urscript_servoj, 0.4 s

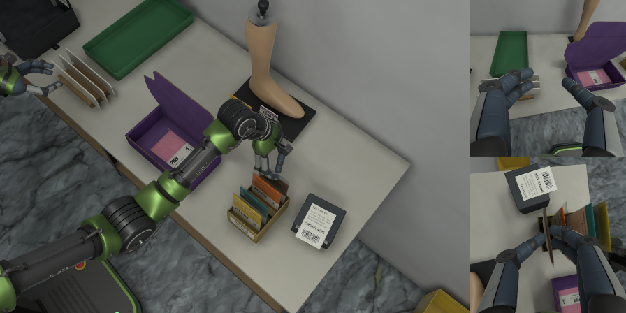R joints 0 49 63 -17 -75 165, 774 -317 215, -8 -43 -90, -99 -6 12, 5, tips 0 -11 146, 12 11 147, -12 11 147. L joints 38 -5 139 73 -104 63, 486 297 277, 86 -10 -50, -11 -99 0, 44, tips 0 31 145, 12 -30 147, -12 -30 147. Torso joints 632. Base. Camera 379 -602 1267, 29 33 -90, 74 -67 0
servoj([0.0066, 0.8529, 1.0916, -0.3037, -1.3108, 2.8765]) # right
rq_move(244) # right
set_thumb([0.000, -0.011, 0.146]) # right
set_index([0.012, 0.011, 0.147]) # right
set_middle([-0.012, 0.011, 0.147]) # right
servoj([0.6572, -0.0871, 2.4318, 1.2655, -1.8194, 1.0968]) # left
rq_move(165) # left
set_thumb([0.000, 0.031, 0.145]) # left
set_index([0.012, -0.030, 0.147]) # left
set_middle([-0.012, -0.030, 0.147]) # left
set_torso([0.632])
set_base([0.000, 0.000, 0.0000])

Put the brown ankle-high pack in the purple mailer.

rq_move(255) # right
set_thumb([0.000, -0.005, 0.146]) # right
set_index([0.012, 0.006, 0.146]) # right
set_middle([-0.012, 0.008, 0.147]) # right
set_index([0.012, -0.031, 0.147]) # left
set_middle([-0.012, -0.031, 0.147]) # left
set_base([0.000, 0.000, -0.0003])
